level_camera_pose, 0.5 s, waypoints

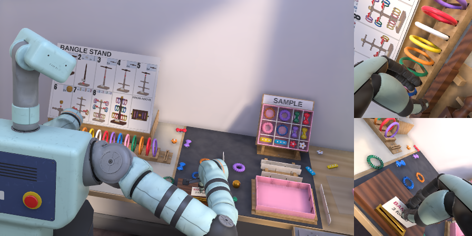R 171 991 1136, 0 99 11, 3 -11 99, 0, tips 13 33 104, 17 42 105, 3 44 105. L -319 1005 1364, -33 94 10, -16 5 -99, 25, tips 13 -20 104, 18 -58 106, 4 -59 105. Base. Camera 1801, 5 53 84, 100 -9 0
R543748534500599511503489599000t500500500i500500500m500500500 L420751591467594510484505401025t500500500i500500500m500500500 B500500500

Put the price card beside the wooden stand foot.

R543748534500599510503490599000t501514495i500491496m501496497 L420751591467594510484505401026i500499500
